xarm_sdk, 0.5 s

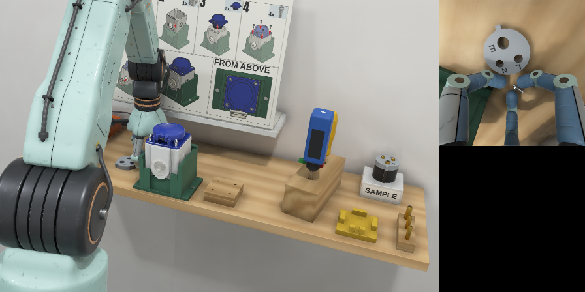R 463 113 0, -1 0 -100, 100 -3 -1, 18, tips 0 -17 132, 15 8 132, -15 9 133. Base. Camera -474 -351 591, 85 26 -46, 32 -95 6
arm.set_servo_cartesian([463.3, 113.4, -0.5, -179.4, 0.2, 88.2])
arm.set_gripper_position(110)
arm.move_thumb(0.0, -17.4, 132.3)
arm.move_index(14.9, 8.4, 132.5)
arm.move_middle(-14.8, 8.6, 132.6)
base.move(0.0, 0.0, 0.0)

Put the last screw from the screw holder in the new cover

arm.set_servo_cartesian([462.7, 114.1, -0.1, -179.4, 0.2, 88.3])
arm.set_gripper_position(41)
arm.move_thumb(0.0, -11.3, 133.2)
arm.move_index(9.8, 5.4, 132.9)
arm.move_middle(-10.2, 6.0, 133.0)
base.move(0.1, 0.0, 0.0)
